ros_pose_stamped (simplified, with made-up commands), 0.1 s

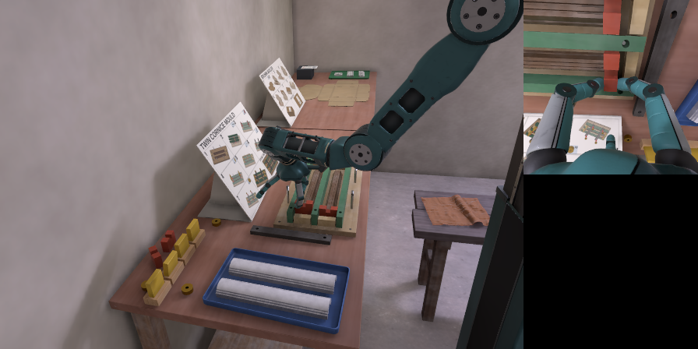R 427 -264 73, -4 -1 -100, 59 80 -3, 84, tips 0 -19 153, 16 9 152, -100 57 133. Base. Camera 359 715 701, 15 -87 -47, -99 -13 -8
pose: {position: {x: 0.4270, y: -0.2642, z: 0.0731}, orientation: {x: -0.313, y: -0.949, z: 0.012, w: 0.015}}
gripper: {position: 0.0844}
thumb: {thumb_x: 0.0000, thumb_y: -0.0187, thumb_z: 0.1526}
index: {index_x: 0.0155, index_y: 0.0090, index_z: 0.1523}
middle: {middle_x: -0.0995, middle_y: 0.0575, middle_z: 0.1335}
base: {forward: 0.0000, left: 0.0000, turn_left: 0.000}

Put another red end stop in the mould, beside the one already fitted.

pose: {position: {x: 0.4269, y: -0.2654, z: 0.0626}, orientation: {x: -0.313, y: -0.950, z: 0.013, w: 0.014}}
gripper: {position: 0.0694}
thumb: {thumb_x: 0.0000, thumb_y: -0.0123, thumb_z: 0.1502}
index: {index_x: 0.0072, index_y: 0.0041, index_z: 0.1481}
middle: {middle_x: -0.0998, middle_y: 0.0577, middle_z: 0.1332}
